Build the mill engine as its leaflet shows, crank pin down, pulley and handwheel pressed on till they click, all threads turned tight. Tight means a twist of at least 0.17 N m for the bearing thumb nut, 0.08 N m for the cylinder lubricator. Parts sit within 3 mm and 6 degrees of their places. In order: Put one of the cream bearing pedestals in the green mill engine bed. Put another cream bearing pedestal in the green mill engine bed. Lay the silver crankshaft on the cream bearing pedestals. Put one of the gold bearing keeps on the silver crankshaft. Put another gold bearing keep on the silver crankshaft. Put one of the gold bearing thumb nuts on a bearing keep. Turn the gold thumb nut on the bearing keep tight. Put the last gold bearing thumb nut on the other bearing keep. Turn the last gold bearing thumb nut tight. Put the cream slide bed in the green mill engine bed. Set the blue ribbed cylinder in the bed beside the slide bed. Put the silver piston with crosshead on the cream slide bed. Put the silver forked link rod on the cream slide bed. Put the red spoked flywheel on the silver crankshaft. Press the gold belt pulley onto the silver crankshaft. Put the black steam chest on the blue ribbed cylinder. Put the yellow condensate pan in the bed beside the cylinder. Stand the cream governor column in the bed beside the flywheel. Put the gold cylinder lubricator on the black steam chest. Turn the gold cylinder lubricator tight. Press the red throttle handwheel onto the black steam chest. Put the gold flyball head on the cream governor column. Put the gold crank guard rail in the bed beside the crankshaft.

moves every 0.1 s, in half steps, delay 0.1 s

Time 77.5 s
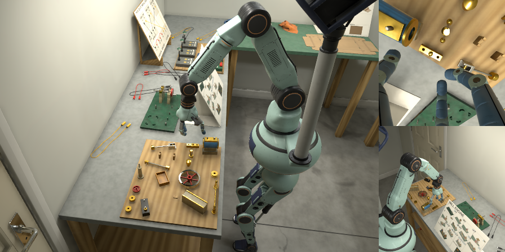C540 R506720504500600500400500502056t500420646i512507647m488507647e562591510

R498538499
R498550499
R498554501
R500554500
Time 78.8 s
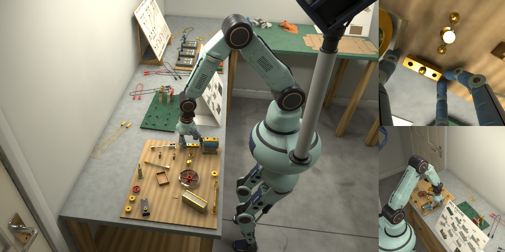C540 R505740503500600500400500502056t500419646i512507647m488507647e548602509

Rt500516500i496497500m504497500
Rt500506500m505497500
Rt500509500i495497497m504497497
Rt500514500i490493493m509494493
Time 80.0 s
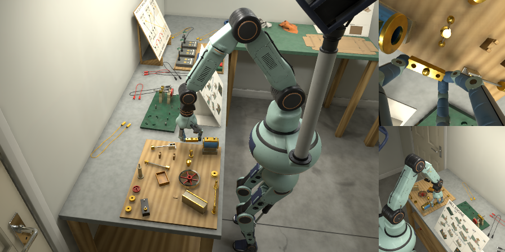C540 R504727504500600500400500501039t500436646i506506646m494506646e556595510

R420468567500464500500
R425472584500456500500
R437474597500450500500
R447474603501446502500
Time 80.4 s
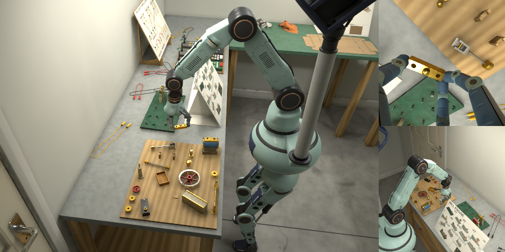C540 R490721516500600499403500477039t500436646i506506646m494506646e552598516

R454476607502442501500
R460478608502440501500t500516501i490489492m511489492
R466482613502440501500
R472482615502440499500
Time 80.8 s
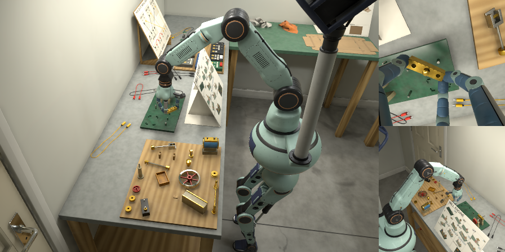C540 R479716539500600499421500439039t500436646i506506646m494506646e548602526

R481484615502442499500
R487486615502444501500
R496490609502450501500
R506492600502458499500
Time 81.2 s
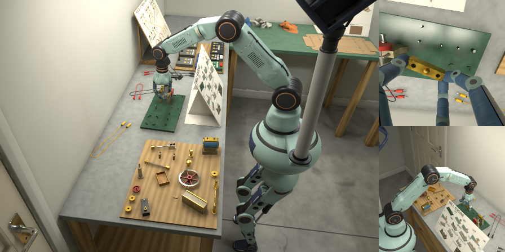C540 R474712565500600499455499411039t500436646i506506646m494506646e546609538

R515496587502468499500
R522500569502478501500
R523502550502484501500
R523502531500490500500
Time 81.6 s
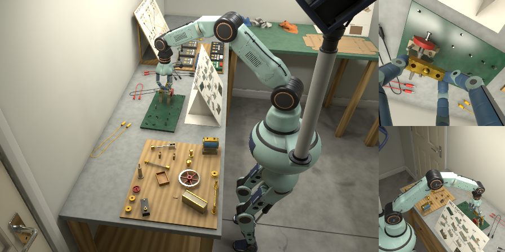C540 R477712585500600500481500402039t500436646i506506646m494506646e547612548

R514502513
hold
R500498500502500499500
hold
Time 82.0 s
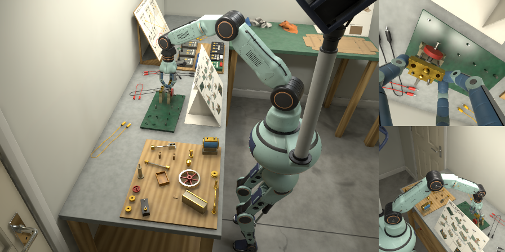C540 R480712588500600499484499401039t500436646i506506646m494506646e547612549

R498500501
R498504501500502500500
R496508499498504499500
R496510499498506499500t500517501i490488492m510488492
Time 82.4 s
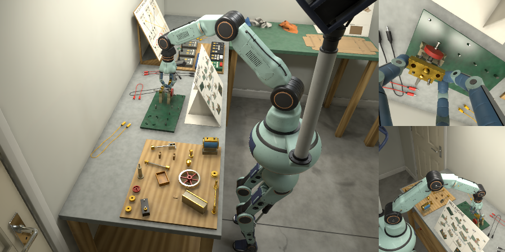C540 R479712588500600500483500401039t500436646i506506646m494506646e547612549

R496510501
R498504501500504500500
R500502500
R500504500500500500500
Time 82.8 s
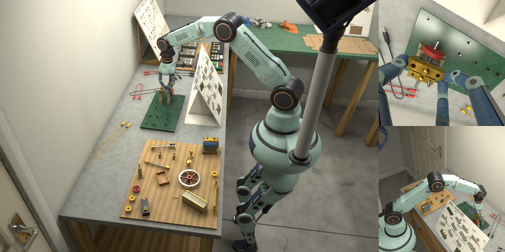C540 R479714588501600498480499402039t500435646i506506646m494506646e546614549

R500508500
R500510500
R500510500
R500510500
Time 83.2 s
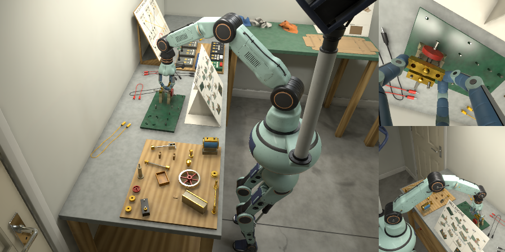C540 R479716588501600498480499402039t500435646i506506646m494506646e546615550

R500510500
R500512500
R500510500
R500510500
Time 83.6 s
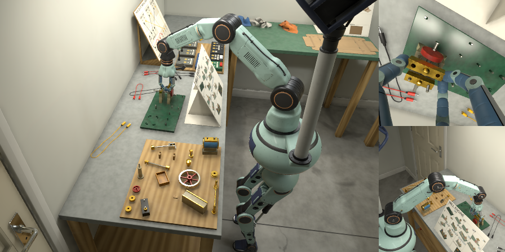C540 R478718588501600498480499402039t500435646i506506646m494506646e545616550

R500512500
R500510500
R500510500
R500510500
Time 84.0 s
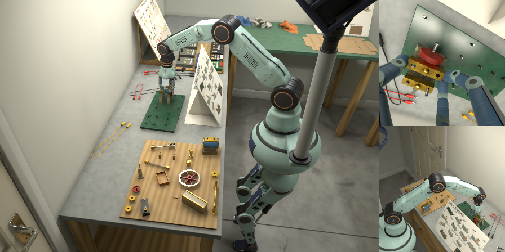C540 R478721588501600498480499402039t500435646i506506646m494506646e544617550

R500510500
R500510500
R500510500
hold
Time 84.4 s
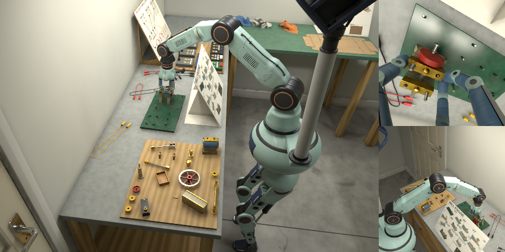C540 R478723588501600498480499402039t500435646i506506646m494506646e544618551

hold
hold
Rt500498501i503502500m497502500
hold
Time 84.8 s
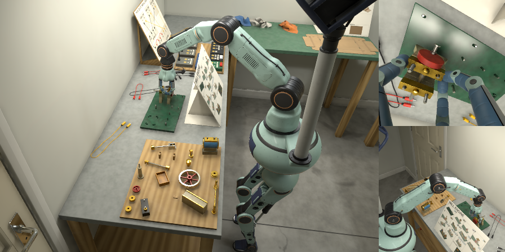C540 R478724588501600498480499402039t500435646i506506646m494506646e543618551

R501500502t500498501i503502500m497502500
Rt500497500i504501500m497502500
Rt500496500m497501500
Rt500495500i504500500m498501500
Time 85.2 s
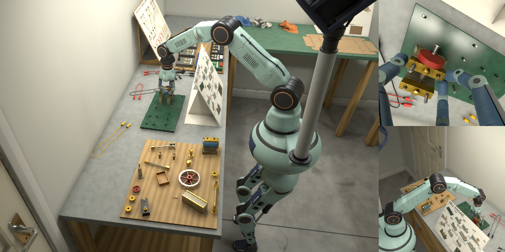C540 R479724588501600498480499402048t500431647i510508646m490508646e543618551

Rt500496499i501500500
Rt500496499
Rt500496499i499500500
hold
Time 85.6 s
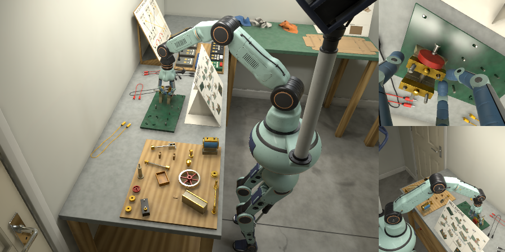C540 R479724588501600498480499402053t500425646i512509646m489509646e543618551

Rt500498500i499500500
Rt500498500
R500498500t500498500
R500484500t500497500
R500466500t500497500
R500456500i500499500m500499500
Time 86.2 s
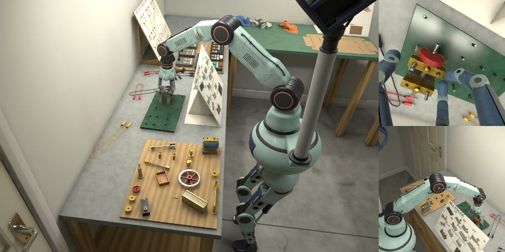C540 R479721588501600498480499402057t500420646i511509646m489509646e544618551

R500454500t500498500m500499501
R500472500t500498500i500499501
R500490500t500499500
Rm500499500
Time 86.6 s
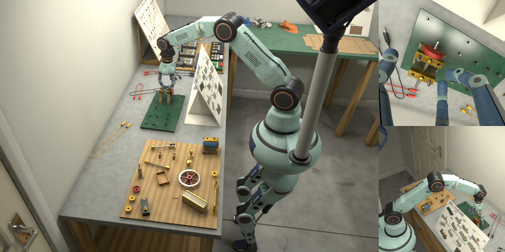C540 R479714588501600498480499402058t500417646i511508646m488508647e546614549

Ri500499500
R499500496t500512501i512506500m489506500
R499500480t500524501m489506500
R496498460500502500500t500523500
R494494438500504500500t500519499i504502500
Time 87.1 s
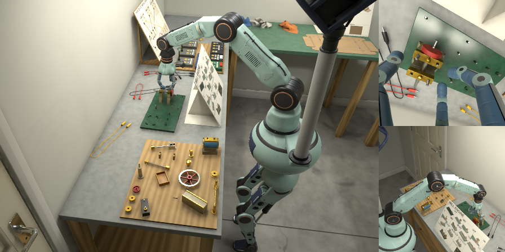C540 R478714587501600498480499402060t500430647i519511647m481511647e546613548

R491490420500506500500t500515500
R489484404500508500500t500513500
R489480389500510500500t500512500
R486478377498512501500t500512500
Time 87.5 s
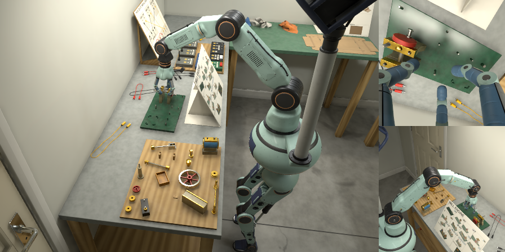C540 R477712570501600499475499403051t500453647i523513647m477513647e547608540

R486478376498514501500t500512500
R488480377499514498500t500512500
R488482375499514498500t500501500i497498499m503498499
R486484377498516501500t500503498i492496497m507496497
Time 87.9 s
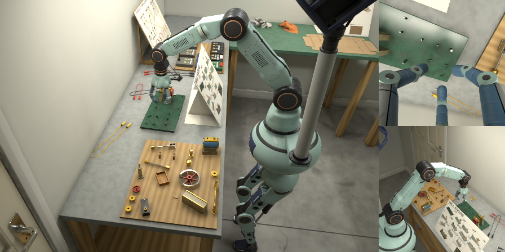C540 R474707543500600499466500406041t500468647i523513647m477513647e549603527

R486486376498516501500t500502499i499499499m501499499
R488486375498516501500t500507498i496497498m504497498
R488490375498516501500t500510498i493495497m508495497
R487492373498516501500t500510497i490494495m510494495
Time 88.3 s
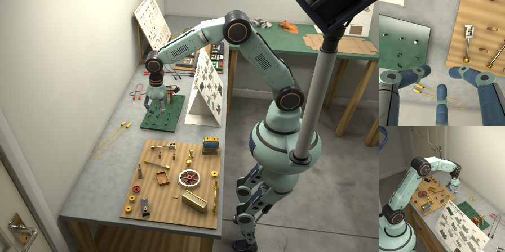C540 R471704515500600500454500411032t500472645i519511645m481511645e549601515

R485498374500516500500t500498502i507504503m493504503
R485502374500516500500
R488508375498516499500m490506504
R488514377498516501500
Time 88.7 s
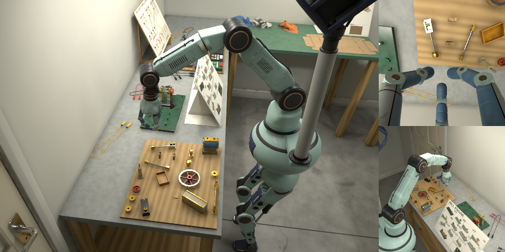C540 R468703484500600500442500418033t500475646i521512646m479512646e545606500

R486522377498516501500
R487532379498514501500
R488544383498512501500
R488558393498512501500
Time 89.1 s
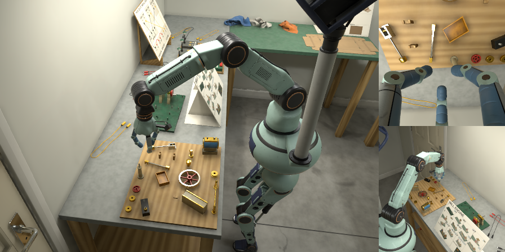C540 R466707461501600500434500425037t500474646i523513647m477513647e541613490

R491566409499510502500
R492570432501508502500
R494564454
R497554472498504501500
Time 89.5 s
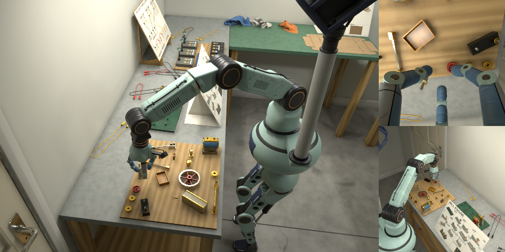C540 R464721440500600501428501430037t500474646i523513647m477513647e536628478

R498540484
R498522492
R499508498
hold
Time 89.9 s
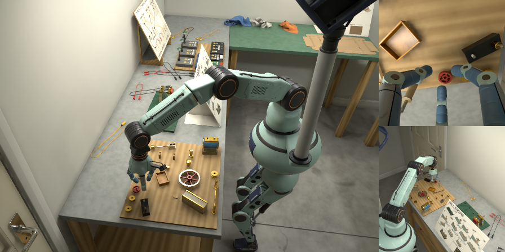C540 R463730436500600500427500431037t500474646i523513647m477513647e534635475

hold
hold
B504505500
B510513500
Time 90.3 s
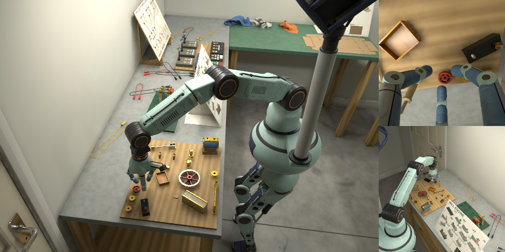C540 R463730436500600500427500431037t500474646i523513647m477513647e534635475

B515521500
B517525500
B516523500
B512516500
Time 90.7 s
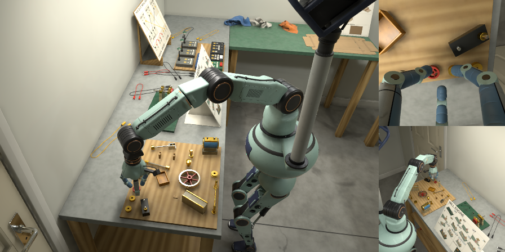C540 R457730429500600500427500431037t500474646i523513647m477513647e528635468

R503496503 B506507500
hold
hold
hold
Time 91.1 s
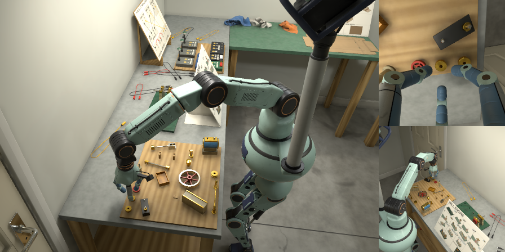C540 R453730425500600500427500431037t500474646i523513647m477513647e524635464

hold
hold
hold
hold
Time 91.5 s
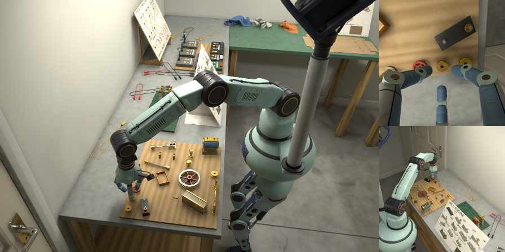C540 R453730425500600500427500431037t500474646i523513647m477513647e524635464

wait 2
R498498501
hold
R500500500
hold
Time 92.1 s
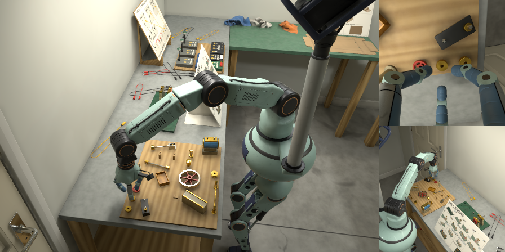C540 R453730425500600500427500431037t500474646i523513647m477513647e524635464

R500502500
R502512499
R504524499
R504532499
R502536499
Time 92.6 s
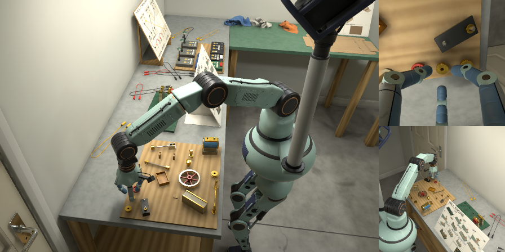C540 R454734425500600500427500431037t500474646i523513647m477513647e524636464

R500530500
R498522501
R500512500
hold
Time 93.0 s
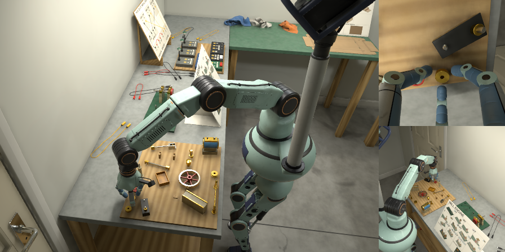C540 R454739425500600500427500431037t500474646i523513647m477513647e523639463

hold
hold
Rt500505500i495498500m504498500
hold
Rt500505500i495497500m504497500
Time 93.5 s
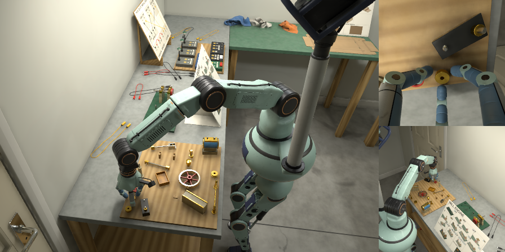C540 R454740425500600500427500431032t500476647i521512647m479512647e523640463

Rt500505500i495497500m505497500
Rt500505500i495497500
Rt500505500i495497500m505498500
Rt500501500i498499499m502499499
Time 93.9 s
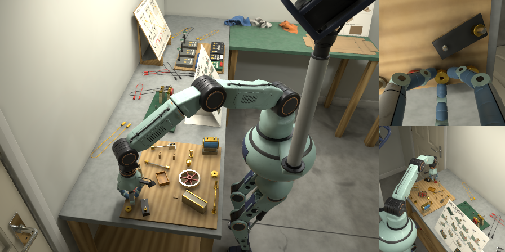C540 R454740425500600500427500431022t500482647i516509647m483510647e523640463

Rt500503498i494497496m506497497
Rt500507496i490494494m510494494
Rt500509496i488493494m512493494
hold
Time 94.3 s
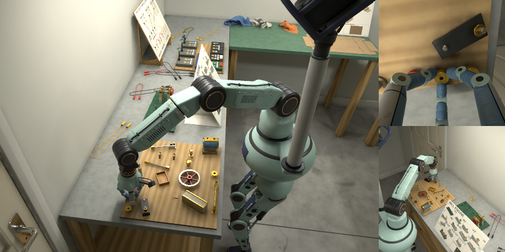C540 R454740425500600500427500431020t500483646i515508646m484509646e523640463

Rt500505498i492496497m508496497
hold
hold
R491488506i492496496
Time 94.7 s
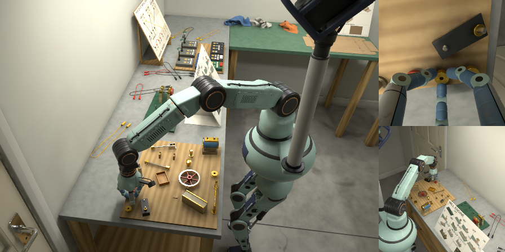C540 R454740425500600500427500431020t500483646i515509647m484509647e523640463

R481476515500498500500
R468474537500494500500
R458478561500488500500
R458480585502484499500
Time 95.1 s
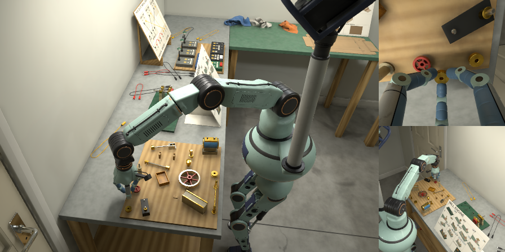C540 R449735431500600500430500429020t500483646i515509647m484509647e522640465

R466476606502480499500
R477474618501476502500
R490474625500472500500t500506497m509495495
R498476627500470500500t500507497i491495496m510494495
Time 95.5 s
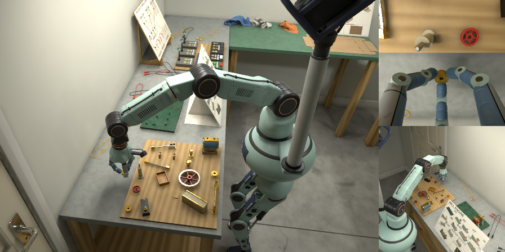C540 R442730454500600500442500418020t500483646i515509647m484509647e519635477

R504478623502468499500i490494495m511494494
R509478622502466499500t500508496i489494494
R516478624502466499500
R518478623502466499500
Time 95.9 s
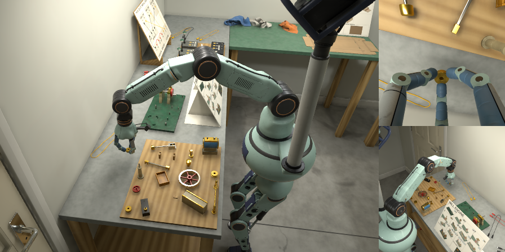C540 R444725485500600500467500405019t500483646i515508646m484509646e521623494

R521478625502464499500m512494494
R521480621502464499500
R524480624502462499500
R526480623500462500500
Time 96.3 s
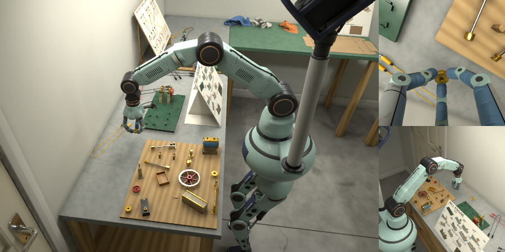C540 R448721509500600500491500400019t500483646i515508646m484509646e524618504

R528480621500464500500
R530482622502464499500
R532482622502464499500
R532482622502466499500
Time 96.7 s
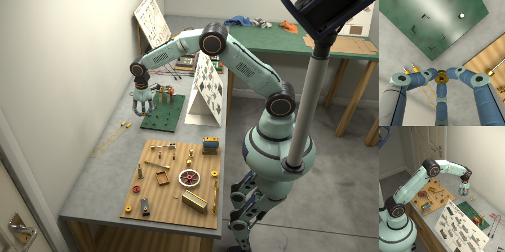C540 R454716535500600499519499402019t500483646i515508646m484509646e529613517

R532484622502466499500
R532484622502468499500
R534486621502472499500
R533486617502474499500
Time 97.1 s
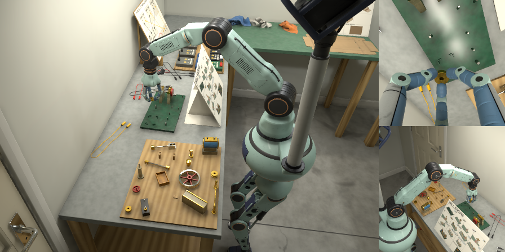C540 R461713562500600499542500409019t500483646i515508646m484509646e533613529

R532490612502478499500
R526492597502482499500
R520496577502488499500t500506498i491496496m510495495
R514498560502492499500t500505498i493496497m509495496
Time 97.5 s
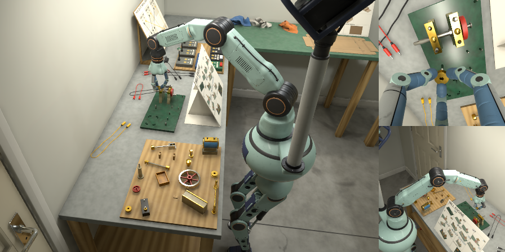C540 R467711585500600500556500417019t500483646i515508646m484509646e536616540

R507500544500494500500i493497497
R504502524m508496496
hold
R500498500502500499500
